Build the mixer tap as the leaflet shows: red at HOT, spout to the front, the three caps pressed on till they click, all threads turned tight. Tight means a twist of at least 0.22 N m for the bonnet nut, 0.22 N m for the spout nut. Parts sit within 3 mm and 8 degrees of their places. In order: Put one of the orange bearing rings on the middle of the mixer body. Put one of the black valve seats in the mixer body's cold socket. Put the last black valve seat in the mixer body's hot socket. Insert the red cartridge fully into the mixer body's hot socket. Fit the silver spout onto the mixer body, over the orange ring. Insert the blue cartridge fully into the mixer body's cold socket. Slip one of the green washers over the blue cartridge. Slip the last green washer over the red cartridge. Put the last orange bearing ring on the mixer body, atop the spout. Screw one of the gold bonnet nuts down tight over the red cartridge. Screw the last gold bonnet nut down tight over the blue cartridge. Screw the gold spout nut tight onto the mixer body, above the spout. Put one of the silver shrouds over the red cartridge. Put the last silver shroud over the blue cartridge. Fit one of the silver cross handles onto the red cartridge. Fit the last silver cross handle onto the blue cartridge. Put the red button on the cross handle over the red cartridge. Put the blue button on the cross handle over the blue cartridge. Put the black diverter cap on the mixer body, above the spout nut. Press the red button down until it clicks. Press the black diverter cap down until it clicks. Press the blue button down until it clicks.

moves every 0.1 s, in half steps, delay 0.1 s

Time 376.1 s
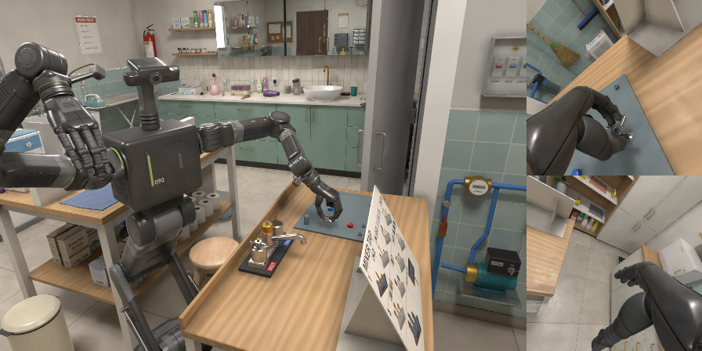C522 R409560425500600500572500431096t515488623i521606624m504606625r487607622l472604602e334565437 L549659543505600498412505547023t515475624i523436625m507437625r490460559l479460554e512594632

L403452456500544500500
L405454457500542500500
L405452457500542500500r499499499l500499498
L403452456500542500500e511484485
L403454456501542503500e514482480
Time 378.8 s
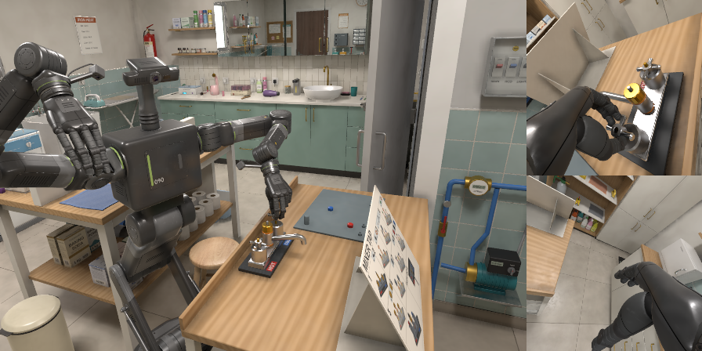C522 R409560425500600500572500431096t515488623i521606624m504606625r487607622l472604602e334565437 L505649523502600491462509592023t515475624i523436625m507437625r490458556l478459551e515592626

L502524501
L500512500
hold
hold
hold
Lt501492498i500504499m499505498
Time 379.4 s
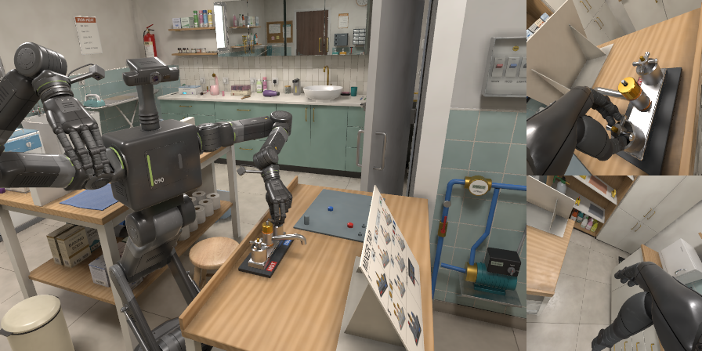C522 R409560425500600500572500431096t515488623i521606624m504606625r487607622l472604602e334565437 L505652523502600491462509592024t515475624i523436625m507437625r490458556l478459551e515593626

L500498500t501500500i500500501m500501500
Lt500501500i500499500m500499500
Lt500501500i500498500m500498500
Lt500502500m500498500
L502496501t500502500i500497500m500497500
L502482501t500508500i500490500m500488500r500500503l500500502
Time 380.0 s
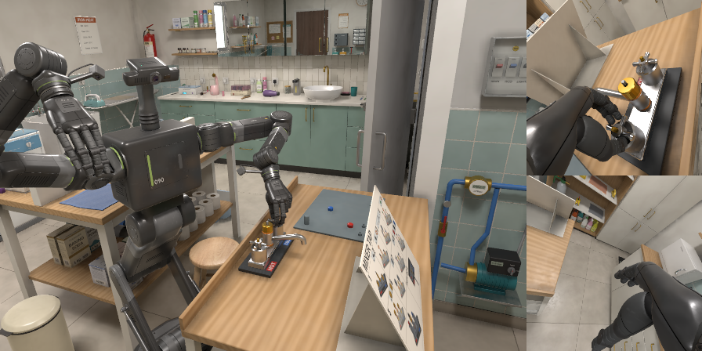C522 R409560425500600500572500431096t515488623i521606624m504606625r487607622l472604602e334565437 L505652523502600491462509592029t515477624i523433625m507434626r490458556l478459551e515593626

L505466503t500509500i500486499m499485499r500501504l500501503
L521460507t500506500i501490500m499490500r500503505l501502506
L547466515i501496500r500501505
L578484524503498499500r500500504l500500503
L599500531r500499503l500500502
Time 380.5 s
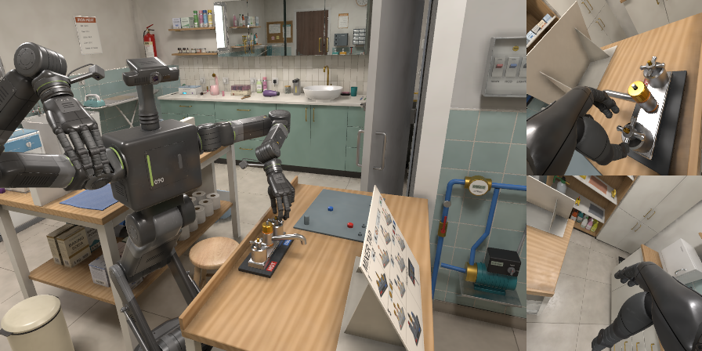C522 R408560425500600500572500431096t515488623i521606624m504606625r487607622l472604602e334565437 L511645525502600491462509592050t515486624i524421625m506421626r490460563l479461557e512592631

L609512535503498499500r500500502l500500502
L611514536r500500502
L611514536503498499500
L609514535503496499500
L607514534
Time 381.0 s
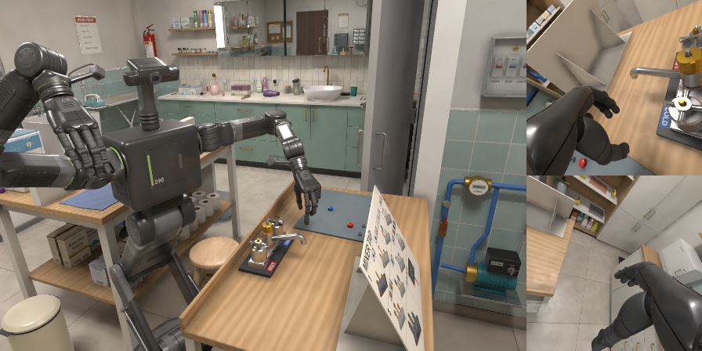C522 R409560425500600500572500431096t515488623i521606624m504606625r487607622l472604602e334565437 L536648533502600493460507592050t515486624i524421625m506421626r490459566l478461559e509593635

L609514535e507496492
L609512535501498498500e512494486
L609512535503496499500e515494478
L604512532e518498473
L593510530
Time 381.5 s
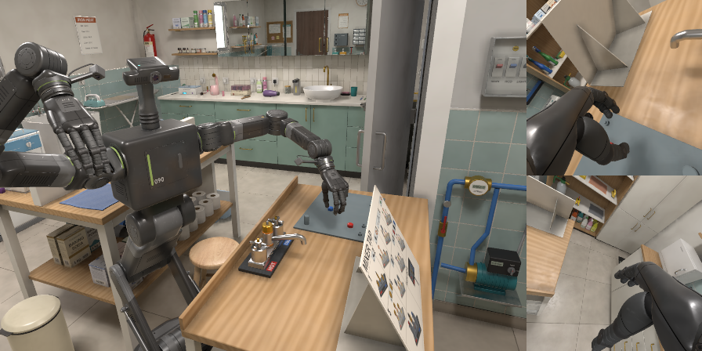C522 R409560425500600500572500431096t515488623i521606624m504606625r487607622l472604602e334565437 L564652543502600495458505590050t515486624i524421625m506421626r490459566l478460559e512592631

L574508524
L552506518501498498500
L526502508
L510500503
L500498500501500498500
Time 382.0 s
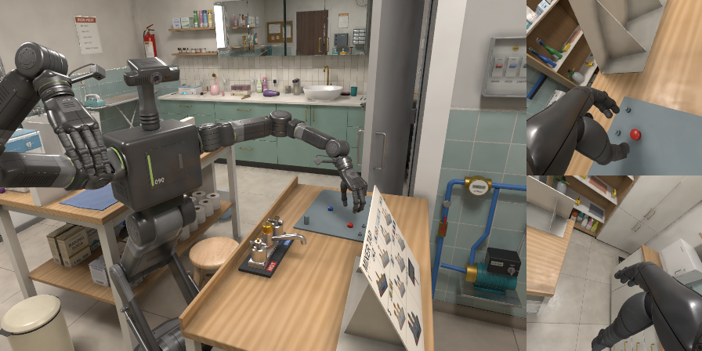C522 R409560425500600500572500431096t515488623i521606624m504606625r487607622l472604602e334565437 L576653546502600495457505590050t515486624i524421625m506421626r490459566l478460559e514593627

hold
L498498499
L498506499t500495500i500505500m500505500
L498518499
L498528496t500495500i500505500m500506500
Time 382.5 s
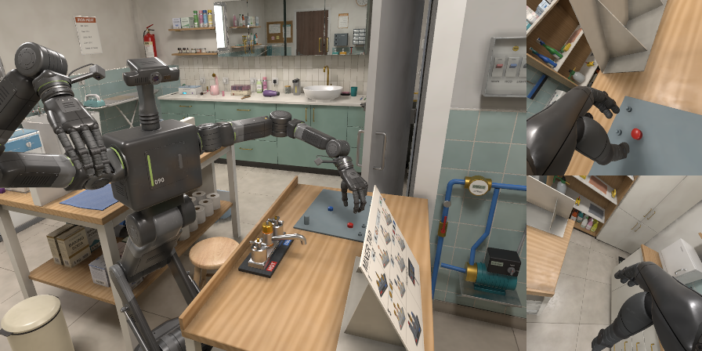C522 R409560425500600500572500431096t515488623i521606624m504606625r487607622l472604602e334565437 L575654546503600495457505590045t515483624i524423625m506423626r490459566l478460559e514593627

L498532496t500496500i500504500m500504500
L498534496t500498500i500501500m500502500
L497534498500502500500t501492499i499504500m500504499r500500499l501500499
L497536498t500499500i500501500m500501500r500501500l501500501
L499536497t500494499i500504499m500504499r500500499l501500500
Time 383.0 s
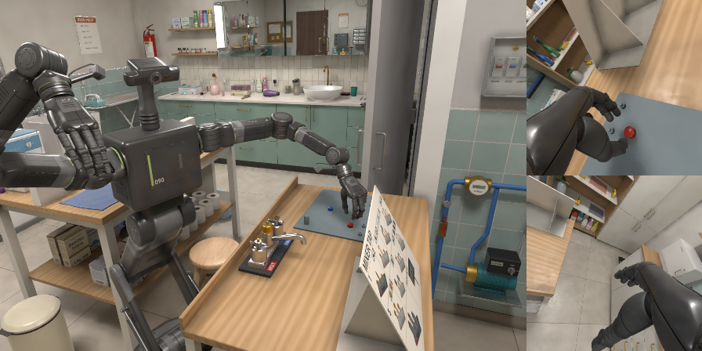C522 R409560425500600500572500431096t515488623i521606624m504606625r487607622l472604602e334565437 L575663545502600495458505591031t515476624i523429625m506430625r490460565l479461559e515595625

L499538497t500502500i500499500m500499500r500500501l500500501
L498534499i500499500
L498526499
L499514502
hold
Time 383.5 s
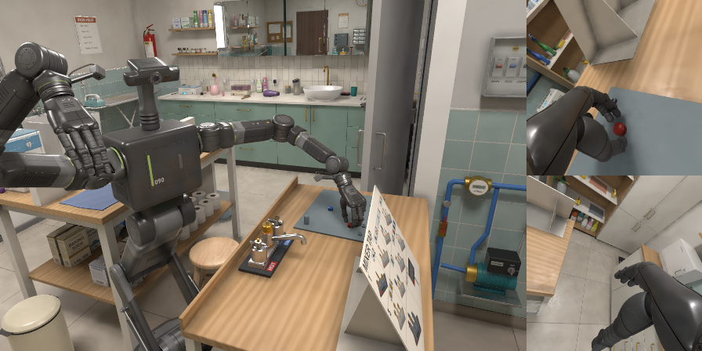C522 R409560425500600500572500431096t515488623i521606624m504606625r487607622l472604602e334565437 L575670545502600496458505591033t515477624i524429625m506429625r490460566l479461560e516597624

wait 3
Lt499501501
hold
hold
L497500501
Lt499502500
hold
L500500500t500503500
Lt500496500i500504500m500505500
hold
Li500504500m500505500
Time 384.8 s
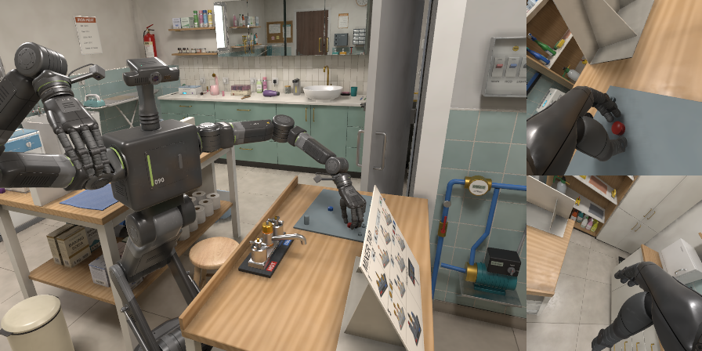C522 R409560425500600500572500431096t515488623i521606624m504606625r487607622l472604602e334565437 L575670545502600496458505591030t515476624i524431625m506431625r490460566l479461560e516597624

Lt500495500i500504500m500505500
Lt500494500i500504500m500505500
Li500504500m500505500
Lt500493499i500504500m500505500
Lt500492499i500504500m500505500
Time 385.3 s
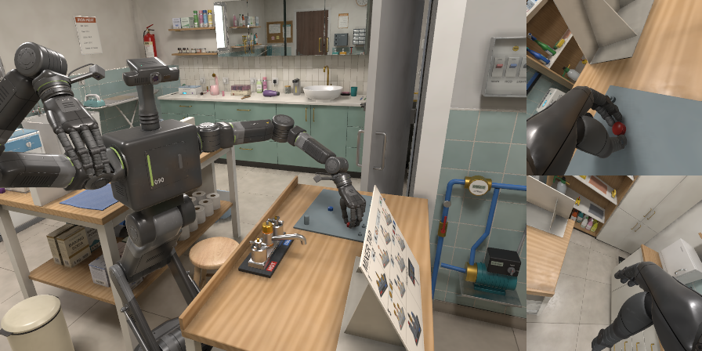C522 R409560425500600500572500431096t515488623i521606624m504606625r487607622l472604602e334565437 L575670546502600496458505591019t515472625i524437625m506439625r490460566l479461560e516597624

Lt500497499i500505500m501500500
Li500505500
Lt500494499i500501500m500503499
Lt501487497i499502499m499507498r500500498l500500498
Lt502480495i499505498m499509497r500500497
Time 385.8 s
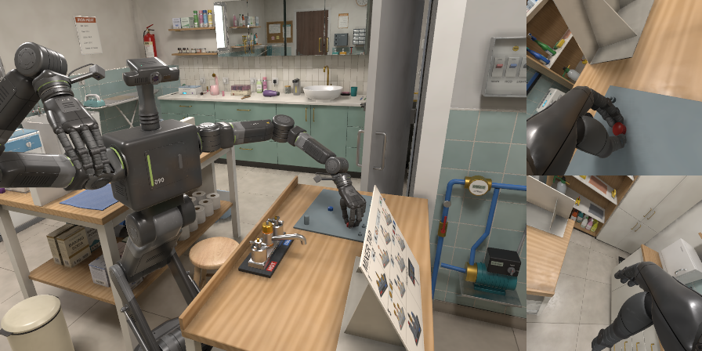C522 R409560425500600500572500431096t515488623i521606624m504606625r487607622l472604602e334565437 L575670546502600496458505591016t515471625i524440626m506441626r490460566l479461559e516597624

Lt502479493i498507497m499509496l501500497
L500490500i499508497m500510496r500500497
L498474499r500500497l501499498
L487456490500502500500t501481494r500500497l500500498e498482508
L462448474500504500500m499511495r500500497l500500498e492478514
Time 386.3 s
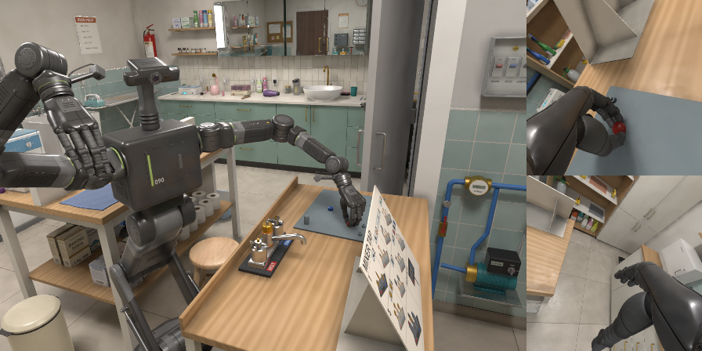C522 R409560425500600500572500431096t515488623i521606624m504606625r487607622l472604602e334565437 L574667545502600496458505591014t516469624i524440625m507440626r490460561l479460556e516596625

L434450455500506500500e496478511
L411456442500506500500r500499497l500499498
L401464436500506500500
L397464434500506500500
L397466434500506500500t501482494r500499498l500499498
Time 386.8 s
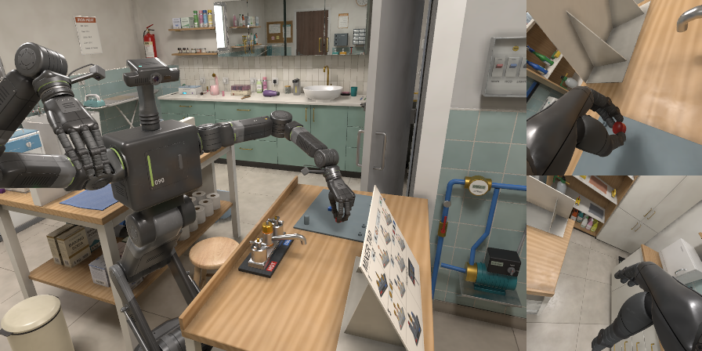C522 R409560425500600500572500431096t515488623i521606624m504606625r487607622l472604602e334565437 L558658534503600496462505592014t516469624i524440625m506441626r490459558l479459553e515592626

L395466433499508502500
L398466433499508502500
L396466432r499499499e517482462
L397468434502506501500e519476451
L397468434500506500500e521478443
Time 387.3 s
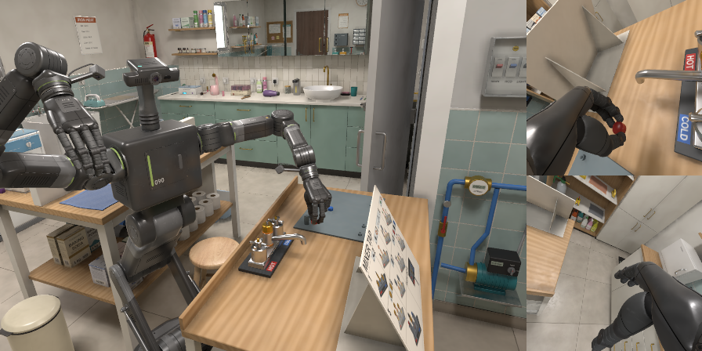C522 R409560425500600500572500431096t515488623i521606624m504606625r487607622l472604602e334565437 L533650518502600495467505594014t516469624i524440625m506441626r490458556l478458551e518589619

L397468434500508500500e521478436
L397468434499508502500
L397466434499508502500
L397466434499506502500
L401476436500506500500e512478406
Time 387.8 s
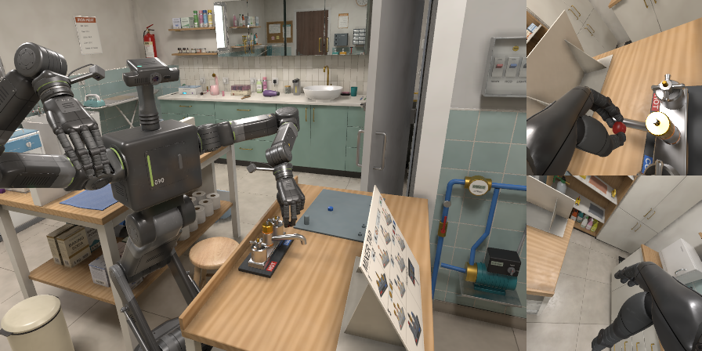C522 R409560425500600500572500431096t515488623i521606624m504606625r487607622l472604602e334565437 L507642501502600495473505596014t516469624i524440625m506441626r490458556l478458551e523584602

L406490439500506500500e506480400
L422508451500506500500
L447522468499506502500
L472526484
hold
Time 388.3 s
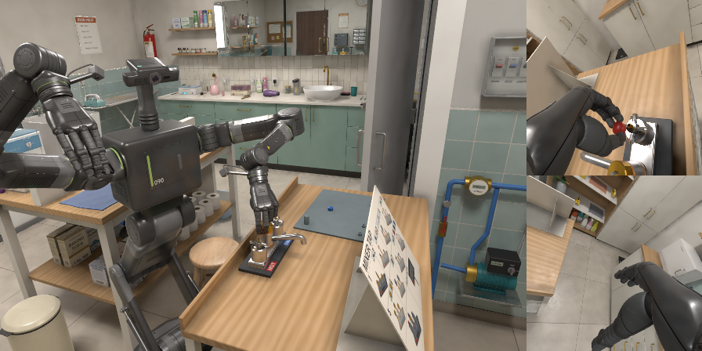C522 R408560424500600500572500431096t515488623i521606624m504606625r487607622l472604602e334565437 L491644490501600495478505597014t516469624i524440625m506441626r490458556l478458551e524583585

hold
hold
hold
hold
hold
Lt500482495i498509497r500499500
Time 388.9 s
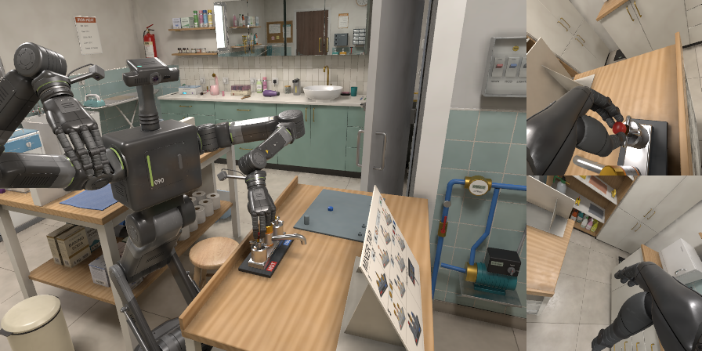C522 R409560424500600500572500431096t515488623i521606624m504606625r487607622l472604602e334565437 L490644490501600495478505597014t516469624i524440625m506441626r490458556l478458551e524584585

L502498504
hold
hold
L499498502501500498500
hold
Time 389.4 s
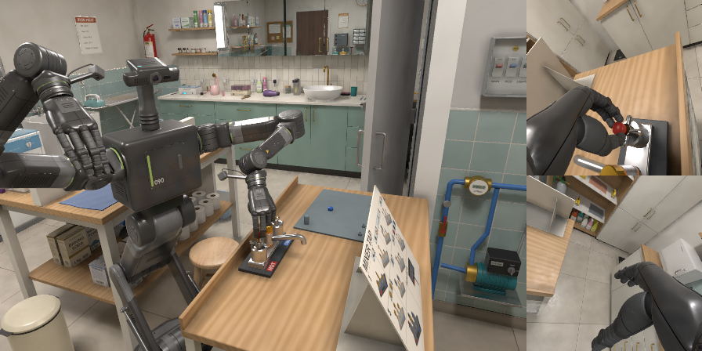C522 R409560424500600500572500431096t515488623i521606624m504606625r487607622l472604602e334565437 L491644491501600495478505597014t515469625i524441625m506441626r490457556l478458551e524584585

L500498500
L501502498
L500504496498500499500
L499508497
L500510500
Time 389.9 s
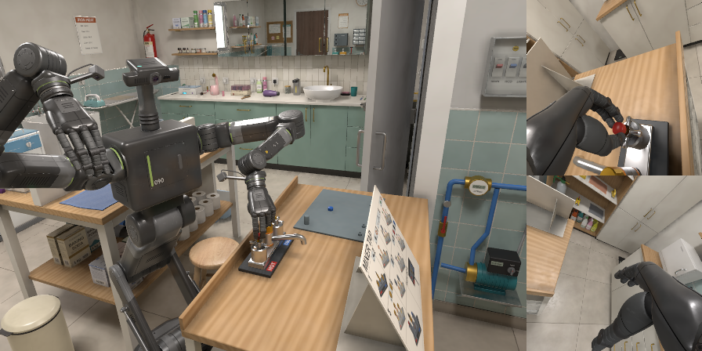C522 R409560424500600500572500431096t515488623i521606624m504606625r487607622l472604602e334565437 L490646490502600495478505597014t515469625i524441625m506441626r490457556l478458551e524584584

L500512500
L500512500
hold
L501502503
L501500503
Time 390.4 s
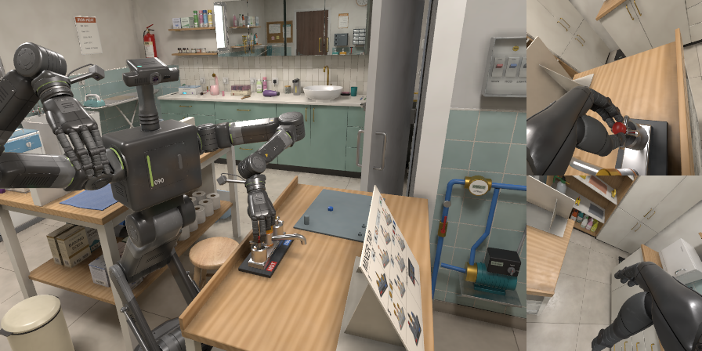C522 R408560424500600500572500431096t515488623i521606624m504606625r487607622l472604602e334565437 L490647489502600495478506597014t515470625i524441625m506441626r490457556l478458551e524585583

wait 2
Lt500490498i499504499m500506498
L501498503t501500500i500501500m500501500
Lt500501500i500499500m500499500
Lt500501500i500498500m500498500
Lt500501500i500498500m500498500
L502496501t500502500i500497500m500497500
L502482501t500507499i500492500m500491499r500501504l501502502
L501462503i500491500m500491499l501503503
L508442514500498500500t500504499i499493500r500502507l500502505e495464520
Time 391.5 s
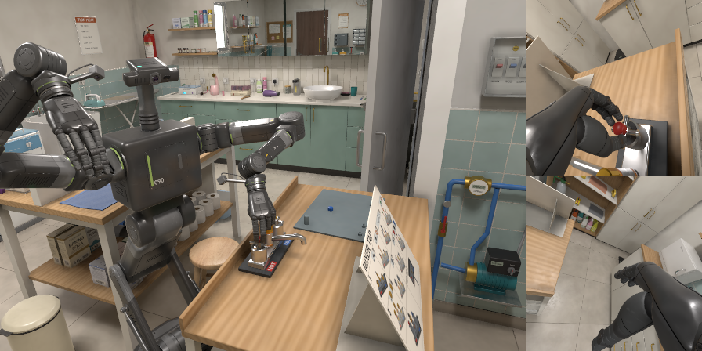C522 R409560424500600500572500431096t515488623i521606624m504606625r487607622l472604602e334565437 L491646489502600495478506597027t515476625i524434625m506433626r490458558l479460552e524584584

L519434527500496500500r500500504
L543456554r500499503l500500503
L559488578500496500500r500500502
L572512592l501500502
L573518594500496500500e480526620
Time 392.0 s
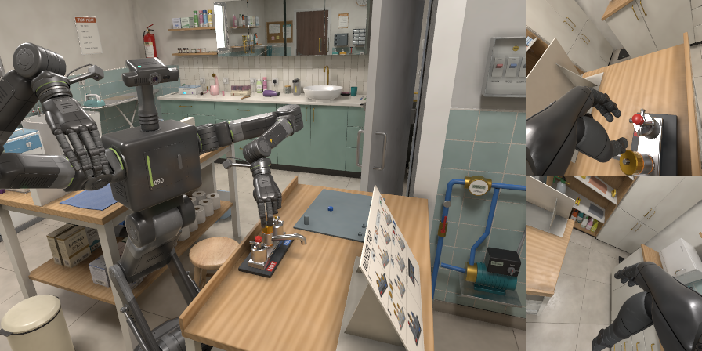C522 R408560424500600500572500431096t515488623i521606624m504606625r487607622l472604602e334565437 L499637500503600495475506597034t515478624i523429625m506429625r490458564l478461557e522582602

L574518593r500501501l501500502e471524619
L574518593500496500500r500501501e463528613
L574518593r500501501l500500501e456532609
L572516592502496501500r500500501e453530598
L574516593502496501500e449528589
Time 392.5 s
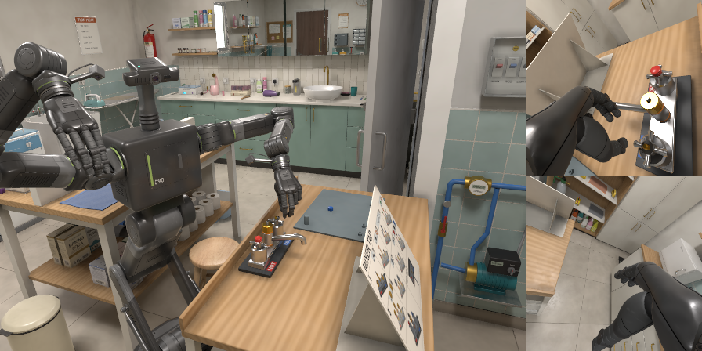C522 R409560425500600500572500431096t515488623i521606624m504606625r487607622l472604602e334565437 L516641522503600494473506596034t515478624i523429625m506429625r490460565l479461560e514589628

L574516593
L574518593500496500500
L574518593
L573518590500496500500
L573516590503496499500
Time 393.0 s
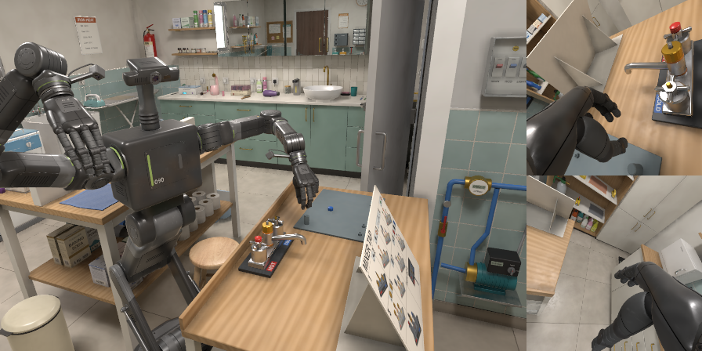C522 R409560425500600500572500431096t515488623i521606624m504606625r487607622l472604602e334565437 L533646544502600495470506595034t515478624i523429625m506429625r490460566l479461560e501595645

L573516590503496499500
L573518590e466514527
L573518590500496500500e474516522
L573518590
L570516586500496500500
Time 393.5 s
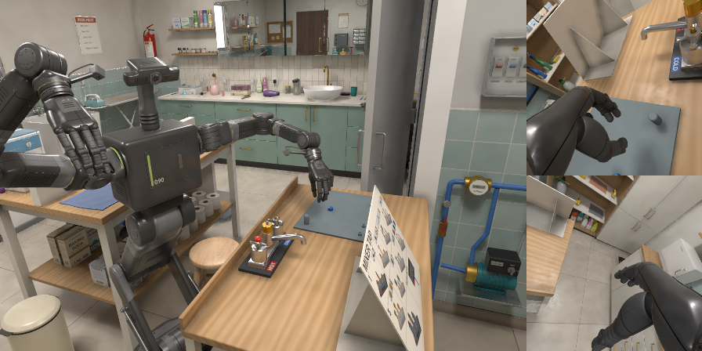C522 R409560425500600500572500431096t515488623i521606624m504606625r487607622l472604602e334565437 L552650568502600495466505594034t515478624i523429625m506429625r490460566l479461560e494598651

L564514578
L549510560503498499500
L535508543
L518504522
L508500507500498500500
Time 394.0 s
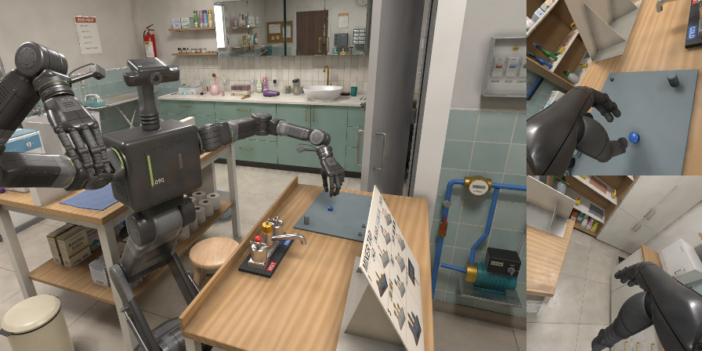C522 R409560425500600500572500431096t515488623i521606624m504606625r487607622l472604602e334565437 L562653581502600496465505594034t515478624i523429625m506429625r490460566l479461560e494598652

hold
L499498497
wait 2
L499498497
L499498495
hold
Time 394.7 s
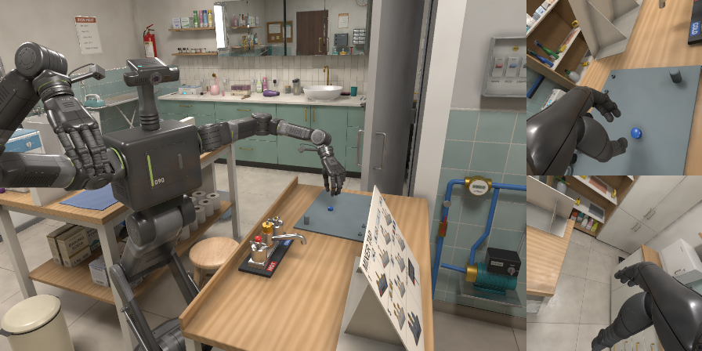C522 R409560425500600500572500431096t515488623i521606624m504606625r487607622l472604602e334565437 L563653581502600495464505593034t515478624i523429625m506429625r490460566l479461560e494598652

hold
hold
L499512497
L499526497
L500548496500502500500
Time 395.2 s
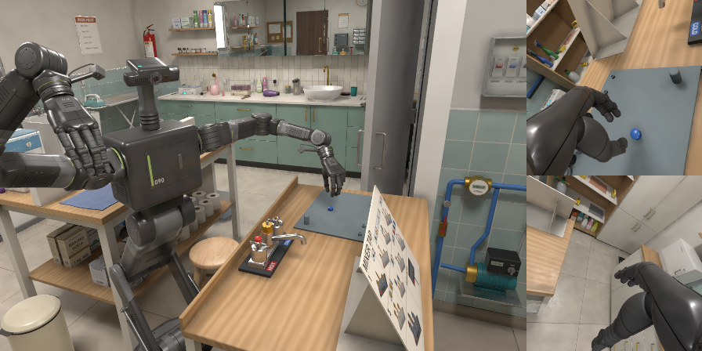C522 R409560425500600500572500431096t515488623i521606624m504606625r487607622l472604602e334565437 L563655581502600495464505593034t515478624i523429625m506429625r490460566l479461560e494598651

L500560496
L499564495
L500556496
L499542497500500500500
L500528500
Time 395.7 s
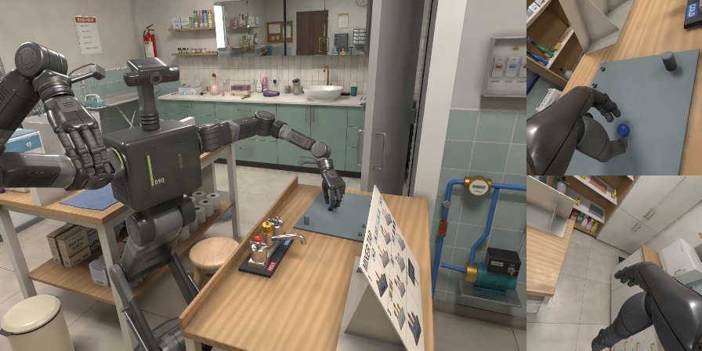C522 R409560425500600500572500431096t515488623i521606624m504606625r487607622l472604602e334565437 L563669580502600495465505594034t515478624i523429625m506429625r490460566l479461560e497597649

L498514499
L501504498
Lt500499500
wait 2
Lt500495500i500505500m500505500
hold
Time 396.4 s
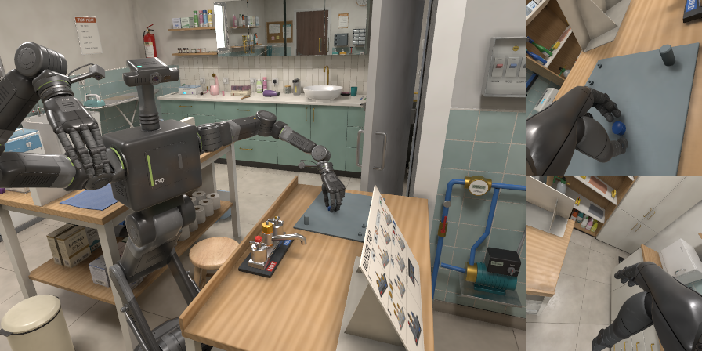C522 R409560425500600500572500431096t515488623i521606624m504606625r487607622l472604602e334565437 L563670580502600495465505594032t515478624i523431626m506431625r490460566l479461560e497597648

Li500505500m500505500
Lt500495500i500505500m500505500
Lt500495500i500505500m500505500
Lt500494500i500505500m500505500
Lt500493500i500506500m500505500
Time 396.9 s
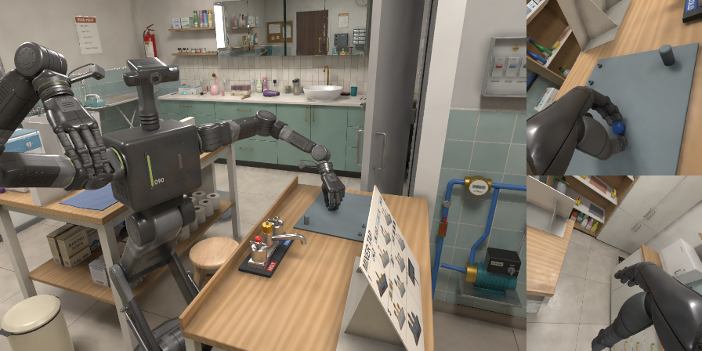C522 R408560425500600500572500431096t515488623i521606624m504606625r487607622l472604602e334565437 L562670581502600496465505594022t515476625i523439626m506439625r490460566l479461560e497597649

Lt500492499i500506500m500505500
Lt500491499i500506500m500505500
Lt500495499i500503500m500505500
Lt501489497i499503498m500502498
Lt501482495i499506497m500504497r500500497l500500498
Lt502477493i498508497m500506496l501500497
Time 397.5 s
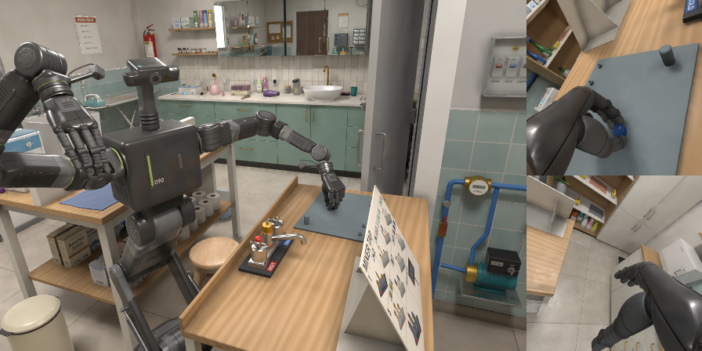C522 R408560425500600500572500431096t515488623i521606624m504606625r487607622l472604602e334565437 L563670580502600496465505594015t515473625i524443625m506442625r490460565l479461559e497597648

Lt502479494i498509497m500508496r500500497
L499492497r500500497l501499497
L499476497r500500497
L487460486r500500497l500500498
L465450464500502500500t502481494r500500497l500500498
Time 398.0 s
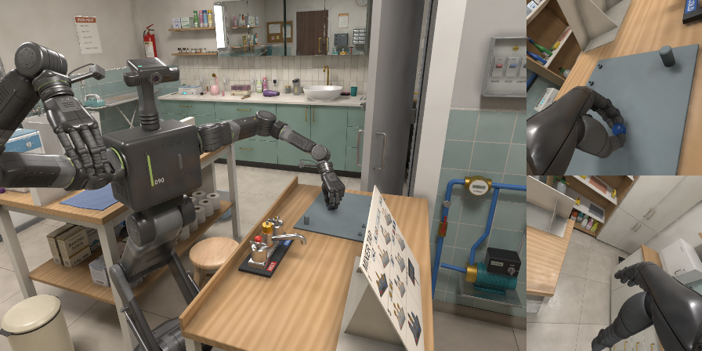C522 R409560425500600500572500431096t515488623i521606624m504606625r487607622l472604602e334565437 L563668580502600495465505594014t515471625i524443626m506442625r490460561l479460555e496597649

L438452439500504500500e481506512
L423458426500504500500r500499497l500499498e488508509
L414462416500504500500
L412464415500504500500
L411464414500504500500t502482495r499499499l500499499
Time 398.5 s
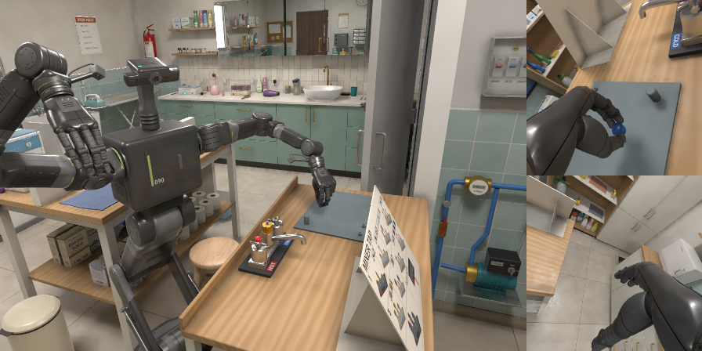C522 R409560425500600500572500431096t515488623i521606624m504606625r487607622l472604602e334565437 L547658565502600495468505594014t515471624i524443626m506442625r490459557l479460552e494598651

L411466414499504502500
L412466415499504502500
L412466415499504502500r500498499l500499499
L412464415500504500500
L412466415500504500500
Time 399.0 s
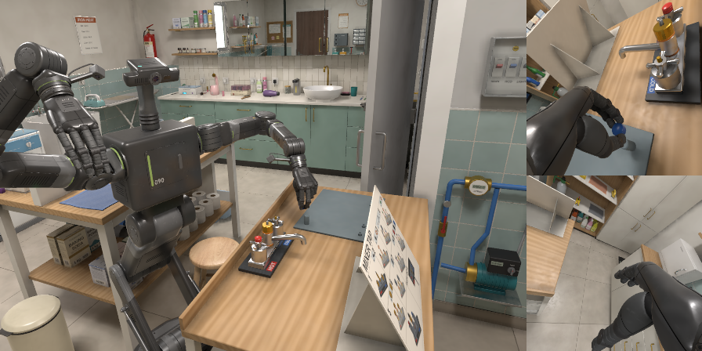C522 R409560425500600500572500431096t515488623i521606624m504606625r487607622l472604602e334565437 L526650546502600495471505596014t515471625i524443626m506442625r490457556l478458551e501595645

L414466416500504500500e556476438
Re497500501 L417468420499504502500e555468428
L430476433
L449494452
L472504472
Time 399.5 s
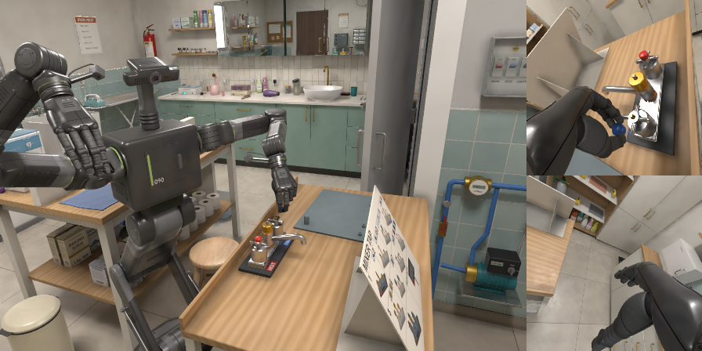C522 R408560424500600500572500431096t515488623i521606624m504606625r487607622l472604602e334565437 L507643527502600495474505596014t515471625i524443626m506442625r490456556l478458551e512590630

L488506489
L497502498500502500500
hold
hold
L504500498495500504500
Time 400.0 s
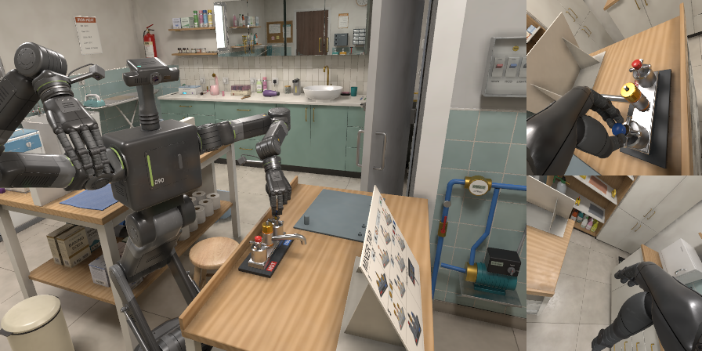C522 R409560425500600500572500431096t515488623i521606624m504606625r487607622l472604602e334565437 L505644525502600495474505597014t515471625i524443626m506442625r490456556l478458551e514589628

L505504496492498507500
L504508498492498507500
L501510498495500504500
L501512498
L501512498
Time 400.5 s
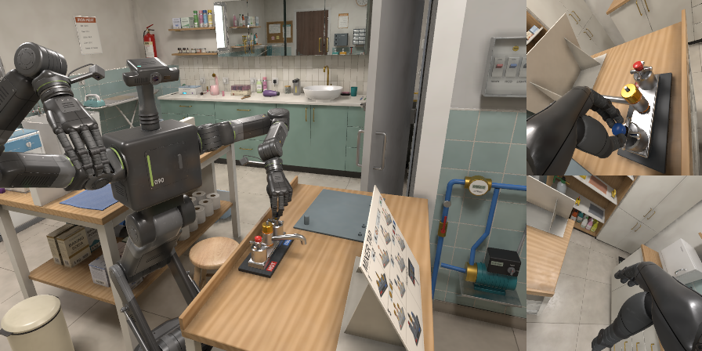C522 R409560425500600500572500431096t515488623i521606624m504606625r487607622l472604602e334565437 L505646524498600491474509596014t515471625i524443626m506442625r490456556l478458551e513591629

L500510500
hold
hold
hold
hold
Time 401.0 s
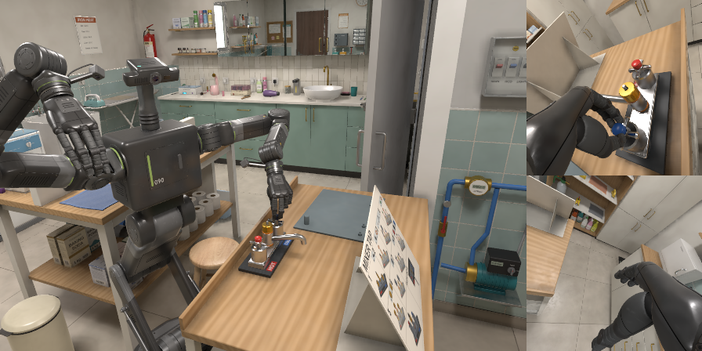C522 R409560425500600500572500431096t515488623i521606624m504606625r487607622l472604602e334565437 L505648524498600491474508596014t515471625i524443626m506442625r490456556l478458551e513591629

hold
L501500503
hold
hold
hold
L501498503t501491498i499505498m500505498
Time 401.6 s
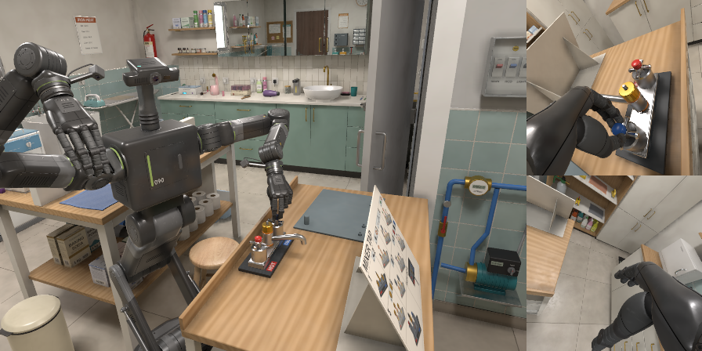C522 R409560425500600500572500431096t515488623i521606624m504606625r487607622l472604602e334565437 L505648524498600491474509596014t515471625i524443626m506442625r490456556l478458551e513591629

Lt500501500i500501500m500501500
Li500499500m500499500
Lt500501500i500499500m500499500
Lt500502500i499498500m500498500
L500496500t500503500i499498500m500498500
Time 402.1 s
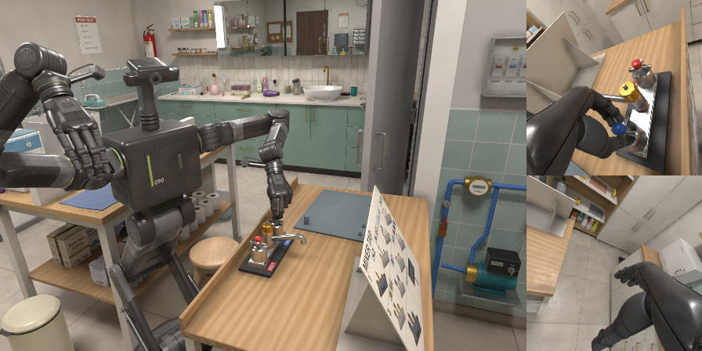C522 R409560425500600500572500431096t515488623i521606624m504606625r487607622l472604602e334565437 L505647525498600491474508596020t515473625i524439626m507439626r490456556l478458551e513591630

L500480500t500507500i500489499m500490499r500502503l501502502
L505464503500496500500t500508500i500484499m500485499r500501503l500501503
L527460518500488500500t500505500i500488499m500489500r500502506l501502506
L556472534502478501500t500501500i500496500m500496500r500501504l500501504
L583490552502472501500
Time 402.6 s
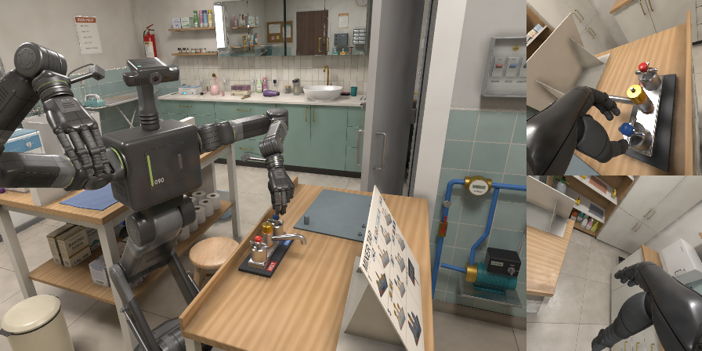C522 R408560425500600500572500431096t515488623i521606624m504606625r487607622l472604602e334565437 L510641527499600491467508594040t515480625i524425625m507425625r490459561l478460556e511591633

L598502563503468499500r500500502l500500502
L605510567501468498500i500501500r500500502
L606512565501470498500r500500502
L606512565503470499500r500500502l501500501
L604512564503470499500l501500501
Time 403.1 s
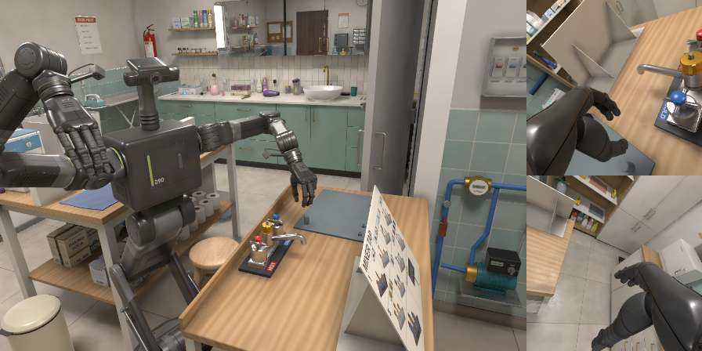C522 R409560425500600500572500431096t515488623i521606624m504606625r487607622l472604602e334565437 L533643543501600492445507583039t515480625i524427625m507426625r490459564l478460558e503594643

L604512564503468499500
L604512564501468498500r500501501l500501501
L606512565503470499500
L604512564503470499500
L606510565503470499500
